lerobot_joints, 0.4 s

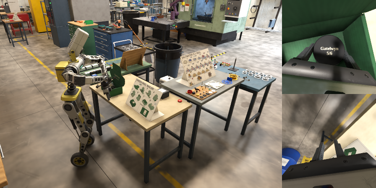R joints 112 56 -123 123 83 -67 67, 399 -223 177, 17 0 -99, 0 100 0, 32. L joints 65 55 -106 120 26 -66 -86, 400 222 28, 46 6 -88, 14 -99 0, 90. Torso joints 463. Base. Camera 688 -1860 1120, 1 88 -48, 100 -1 0
{"right_j1.pos": 112.1, "right_j2.pos": 55.5, "right_j3.pos": -123.3, "right_j4.pos": 122.9, "right_j5.pos": 83.1, "right_j6.pos": -66.8, "right_j7.pos": 66.6, "right_grip.pos": 29, "left_j1.pos": 64.8, "left_j2.pos": 55.3, "left_j3.pos": -106.0, "left_j4.pos": 120.4, "left_j5.pos": 26.4, "left_j6.pos": -66.2, "left_j7.pos": -85.8, "left_grip.pos": 82, "t1.pos": 463.4, "forward.pos": 0.0, "left.pos": 0.0, "turn_left.pos": 0.0}

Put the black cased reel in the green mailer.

{"right_j1.pos": 112.1, "right_j2.pos": 55.5, "right_j3.pos": -123.3, "right_j4.pos": 122.9, "right_j5.pos": 83.1, "right_j6.pos": -66.8, "right_j7.pos": 66.6, "right_grip.pos": 29, "left_j1.pos": 75.6, "left_j2.pos": 52.8, "left_j3.pos": -118.8, "left_j4.pos": 120.5, "left_j5.pos": 27.3, "left_j6.pos": -63.1, "left_j7.pos": -78.9, "left_grip.pos": 78, "t1.pos": 463.4, "forward.pos": -0.1, "left.pos": 0.0, "turn_left.pos": 0.0}
